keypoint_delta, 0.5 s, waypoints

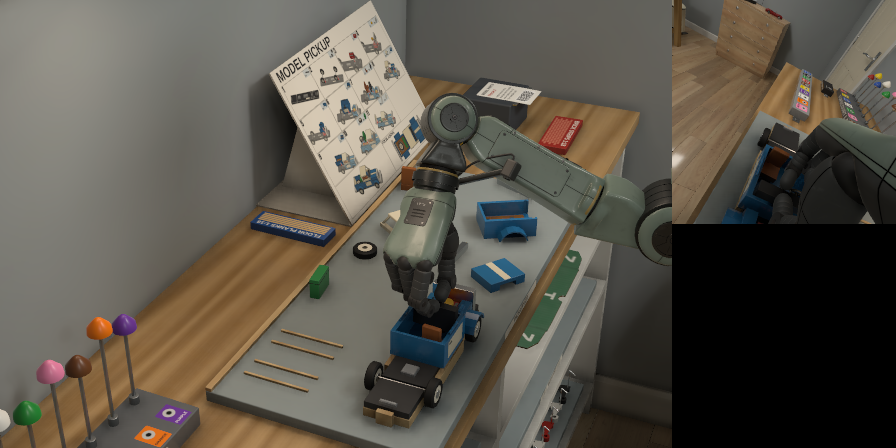R 125 847 1236, 12 99 -5, -55 3 -84, 1, tips 22 40 129, 24 67 131, 8 54 75, -13 52 67. Camera 937, -1 50 87, 100 2 0

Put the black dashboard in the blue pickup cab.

R500509500498501496503500503t501506497i501494497m500500501r500500500
